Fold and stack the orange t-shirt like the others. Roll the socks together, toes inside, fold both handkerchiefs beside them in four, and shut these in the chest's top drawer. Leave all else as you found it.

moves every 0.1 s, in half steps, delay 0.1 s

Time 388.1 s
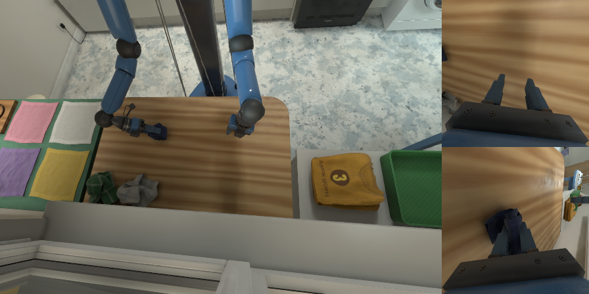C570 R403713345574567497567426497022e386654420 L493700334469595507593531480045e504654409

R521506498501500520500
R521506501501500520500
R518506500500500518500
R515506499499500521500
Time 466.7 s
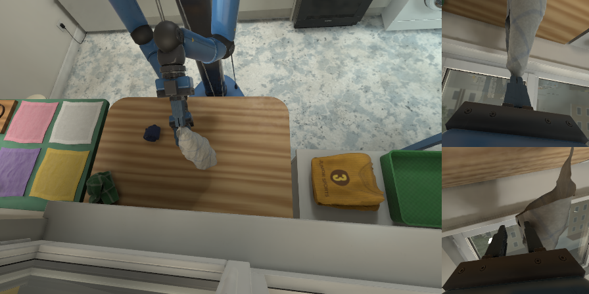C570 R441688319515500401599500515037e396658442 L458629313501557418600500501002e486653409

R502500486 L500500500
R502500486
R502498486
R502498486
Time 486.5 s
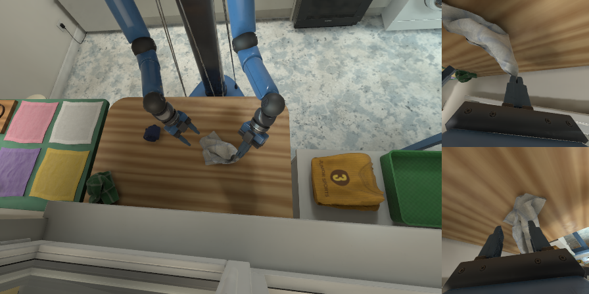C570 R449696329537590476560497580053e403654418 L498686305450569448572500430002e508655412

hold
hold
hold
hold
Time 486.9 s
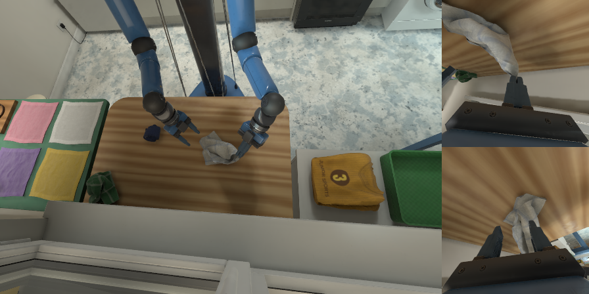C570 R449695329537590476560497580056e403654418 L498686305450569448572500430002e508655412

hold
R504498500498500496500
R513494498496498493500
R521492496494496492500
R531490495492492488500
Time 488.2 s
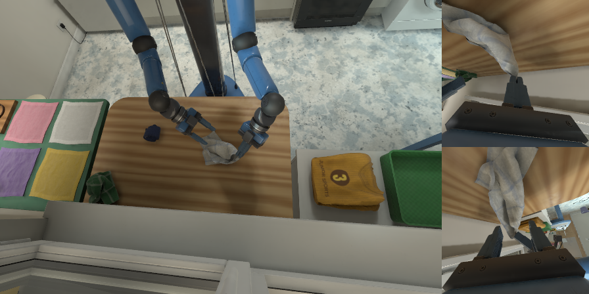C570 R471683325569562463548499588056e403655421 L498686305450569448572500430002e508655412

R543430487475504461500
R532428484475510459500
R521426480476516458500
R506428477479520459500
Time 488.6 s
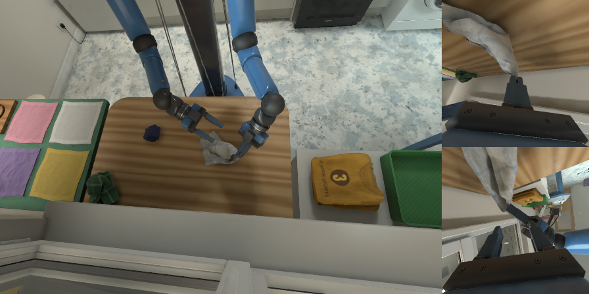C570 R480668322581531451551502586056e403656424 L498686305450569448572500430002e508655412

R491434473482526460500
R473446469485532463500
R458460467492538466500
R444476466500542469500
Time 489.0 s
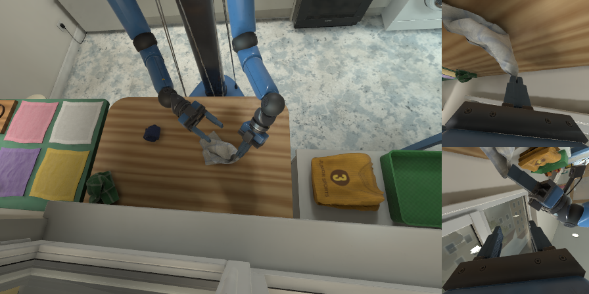C570 R479654316574500433567496574056e402656428 L498686305450569448572500430002e508655412

R433498467507546474500
R426520470514548479500
R423544477523548484500
R422566484530548489500
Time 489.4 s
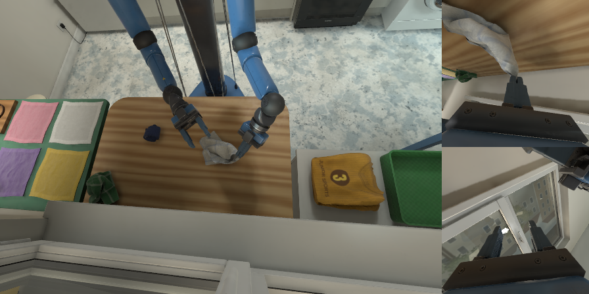C570 R465654308547491412585479548056e401657431 L498686305450569448572500430002e508655412

R423584490537546497500
R428594496543542505500
R441600499548534514500
R456600502553524520500
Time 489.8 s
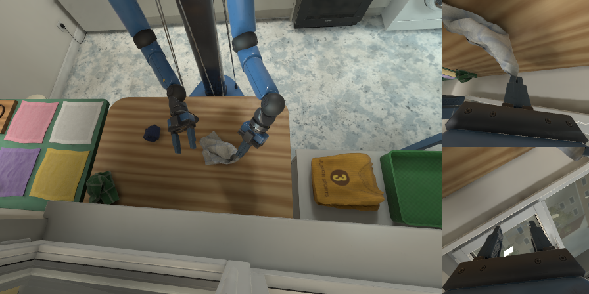C570 R448671306514515402594468509056e401657433 L498686305450569448572500430002e508655412

R471594510557516523500
R488586520558504524500
R501578529558492524500
R511566535556484521500
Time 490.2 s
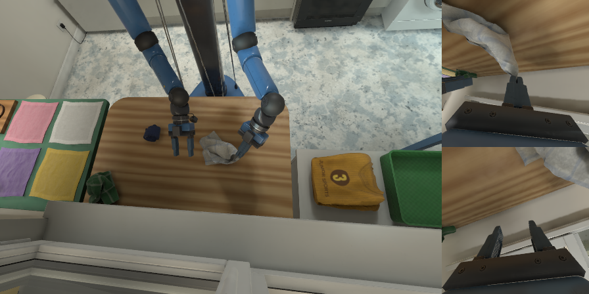C570 R441692308497554416598486488056e404656428 L498686305450569448572500430002e508655412

R520548535552478518500
R525532532547472516500
R526520529539466514500
R526510525533464512500
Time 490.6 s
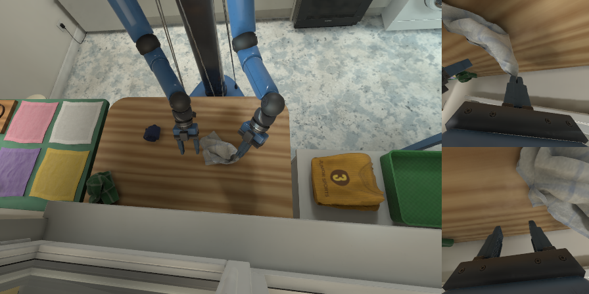C570 R445703316499582442600503502056e408654420 L498686305450569448572500430002e508655412

R525502519530464510500
R525494514524464508500
R523492513522466507500
R520490512518468504500
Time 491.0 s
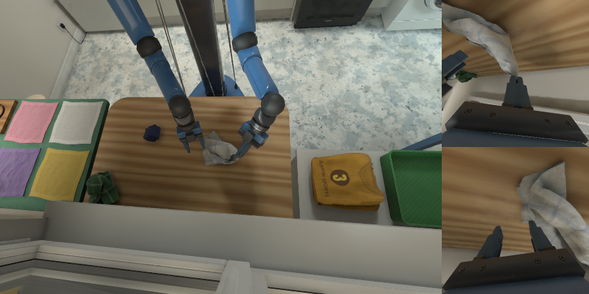C570 R451704320506593463595507530056e411651413 L498686305450569448572500430002e508655412

R517488511515470503500
R516488510513472503500
R514488506512476501500
R513488507509480500500
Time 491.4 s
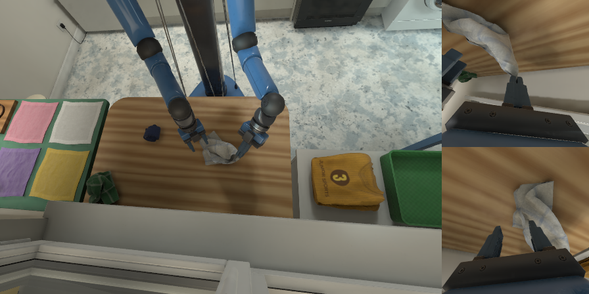C570 R455702323510597476585504552056e413649408 L498686305450569448572500430002e508655412

R510490506506482499500
R505494506506486499500
R504494503504492500500
hold
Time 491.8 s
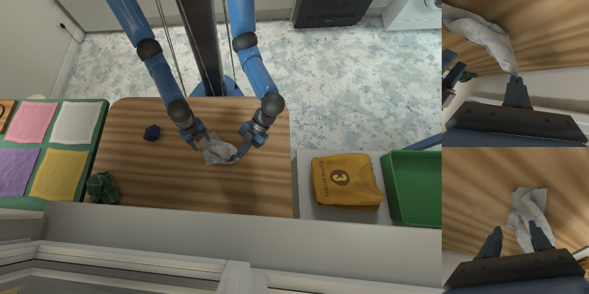C570 R458700324513598483577500564056e414647405 L498686305450569448572500430002e508655412

R501498502500498500500
hold
R500500500
hold
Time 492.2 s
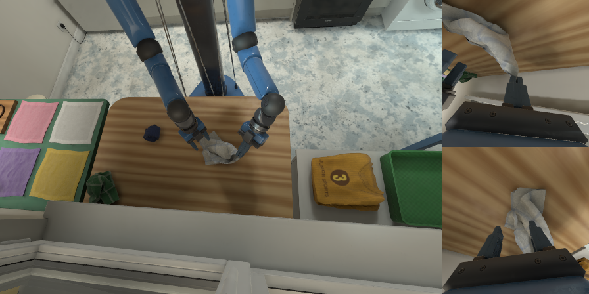C570 R458700324513598484576500565056e414647405 L498686305450569448572500430002e508655412

hold
R500498500
Re500512500 L500498500e501512497
Re501522497 Le502522495
Re501528497 Le502528495
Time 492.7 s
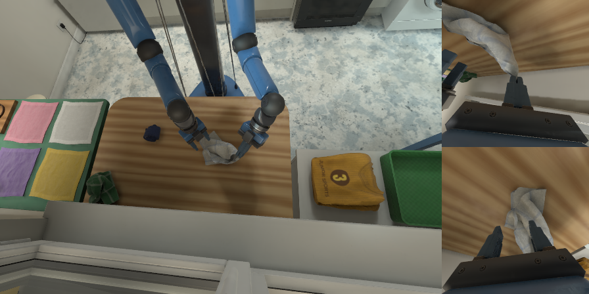C570 R458700324513598484576500565056e414648405 L498686305450569448572500430002e508656412

Re503530496 Le503530492
Re502534495 Le503534492
Re504536494 Le503536489
Re504536494 Le503536489
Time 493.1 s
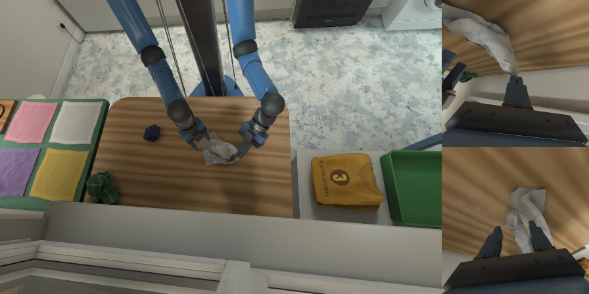C570 R458700324513598484576500565056e415654404 L498686305450569448572500430002e508663411

Re504534494 Le503534489
Re503530492 Le503530489
Re504524494 Le502526490
R500500500e502520495 L500500500e503520492
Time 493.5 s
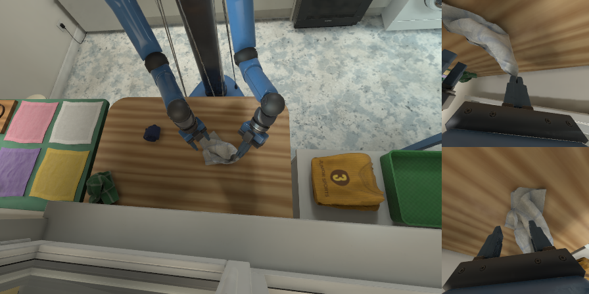C570 R458700324513598484576500565056e415662403 L498686305450569448572500430002e509670409

Re501514497 Le502514495
hold
hold
hold
R500506496500498500500
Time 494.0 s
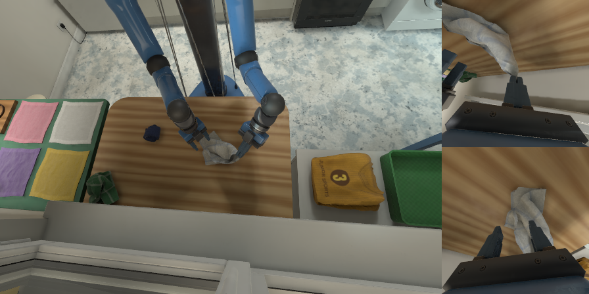C570 R458700324514598484576500565056e416665402 L498686305450569448572500430002e509673408

R500512487501496502493
R500520473504490503500
R503526462504486503482
R503534453504482503500
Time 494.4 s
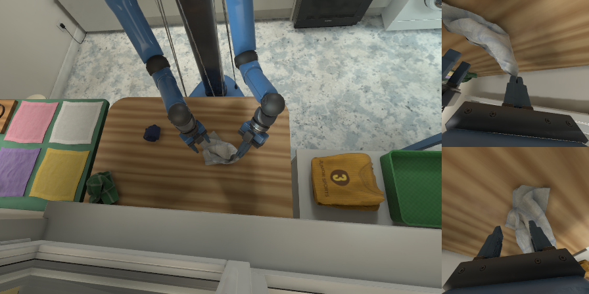C570 R458702321513598486573500568052e416663399 L498686305450569448572500430002e509673408

R503540449505480504492
R504540451503480505500
R503538458502484504500
R502534477501492502500
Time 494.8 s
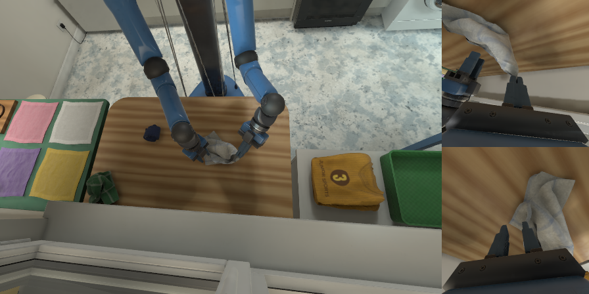C570 R459711310512599491563500578030e419655389 L498686305450569448572500430002e509673408

R502530495
R502520504
R502512504
hold
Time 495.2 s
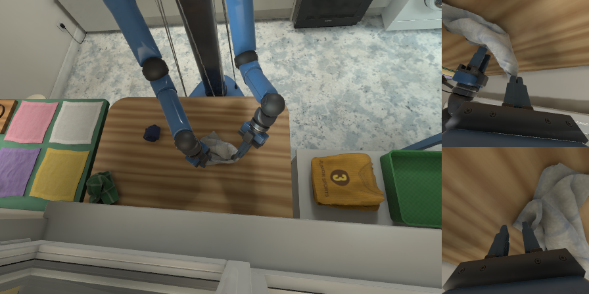C570 R459717307511599492560500580030e421651385 L498686305450569448572500430002e509673408

hold
hold
hold
hold
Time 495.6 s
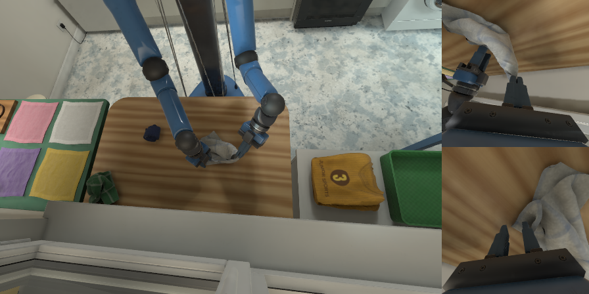C570 R459718307511599492560500580030e421651385 L498686305450569448572500430002e509673408

hold
R500502500
R500504500
R501508502
R501512502
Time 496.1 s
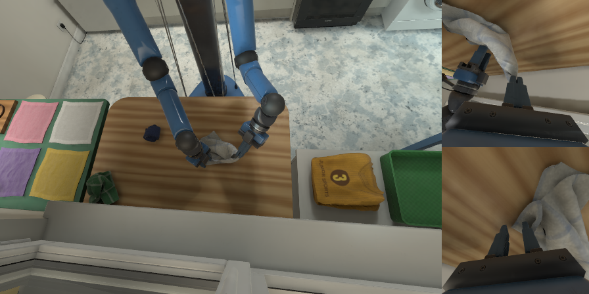C570 R459719307511599492560500580030e421651385 L498686305450569448572500430002e509673408

R501514502
R501514502
R501510502500498500500
R499508503
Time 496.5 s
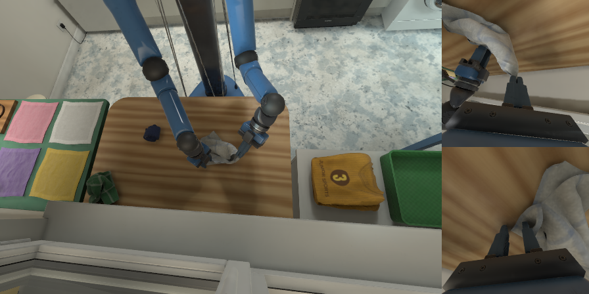C570 R459721308511599492560500580030e421651385 L498686305450569448572500430002e509673408

R499508503500500500500
hold
hold
L500500500
hold
R499508503500500500494
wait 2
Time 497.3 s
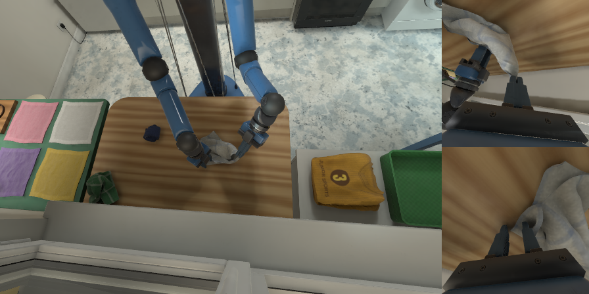C570 R459721308512599492560499580030e421651385 L498686305450569448572500430002e509673408

hold
hold
hold
R498508501498500501494
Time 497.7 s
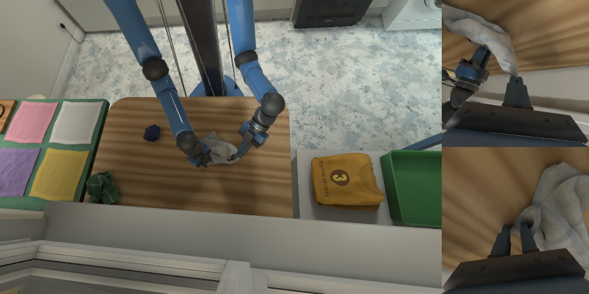C570 R460721308512599492560499580024e421651385 L498686305450569448572500430002e509673408

hold
hold
R498508501501500502500
R498508501501500502494
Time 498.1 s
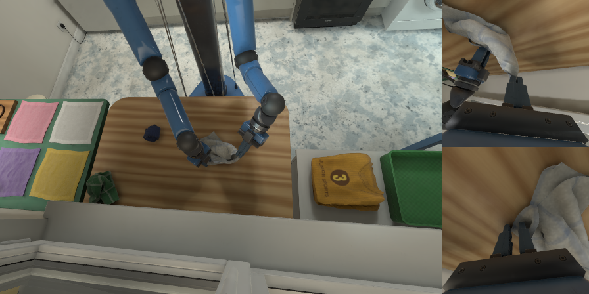C570 R460721308512599492560500580018e421651385 L498686305450569448572500430002e509673408

hold
hold
hold
R497508499500500500496
hold
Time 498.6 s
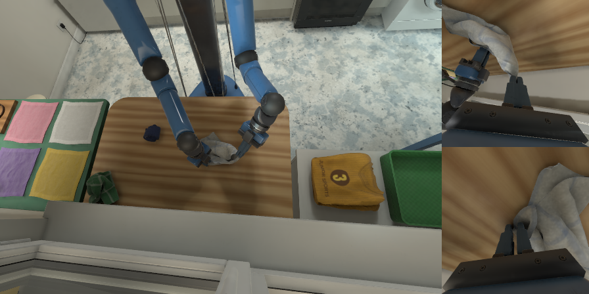C570 R460721308511599492560499580007e421651385 L498686305450569448572500430002e509673408

R497506499498500501497
hold
hold
hold
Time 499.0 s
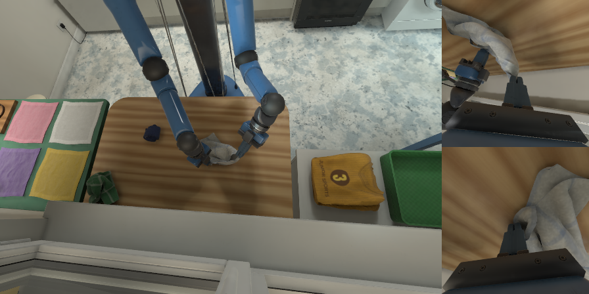C570 R460721308511599492560500580002e421651385 L498686305450569448572500430002e509673408

hold
hold
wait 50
R496504502
R496500502499500498500
